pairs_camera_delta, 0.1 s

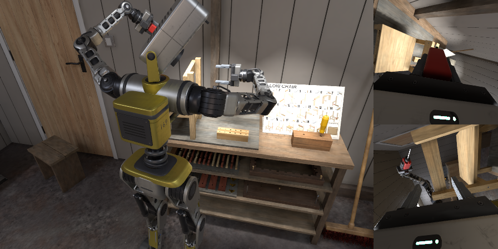R 170 -275 1334, -95 -12 27, 4 86 52, 76. L -154 -507 1347, 77 39 51, 63 -64 -45, 42. Base. Camera 1620, -4 -85 -53

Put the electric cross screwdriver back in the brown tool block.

R: position x=+0 y=+0 z=-1 rotation rx=+0.0 ry=+0.0 rz=+0.0 | L: position x=+0 y=-1 z=-2 rotation rx=+0.1 ry=+0.0 rz=-0.2 grip=-10 | base forward=-43 left=+2 turn_left=-6.2
